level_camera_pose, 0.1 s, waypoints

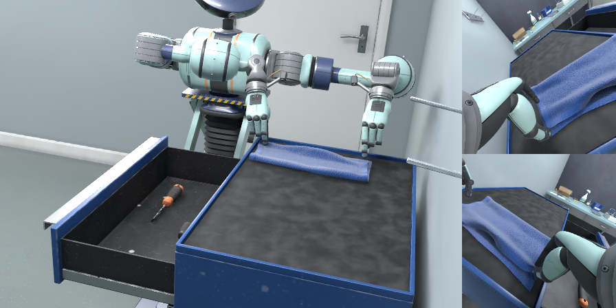R 132 594 1580, 20 98 -4, -16 -1 -99, 0, tips 16 39 123, 16 55 124, 7 45 63, -10 43 55. L 401 565 1478, 1 100 0, 31 0 95, 39, tips 16 -10 125, 15 -84 125, 7 -44 74, -10 -40 66. Camera 779, 2 38 93, 100 -6 0
R533649645520598496484499401000t500500500i500500500m500500500r500500500 L600641619501600500531500595039t500500500i500500500m500500500r500500500

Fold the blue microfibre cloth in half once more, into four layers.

R533648645521598497484500401000t500508497i501491496r500499500 L600644618501600500530500595017t500485500i500518500m500501499r500500499
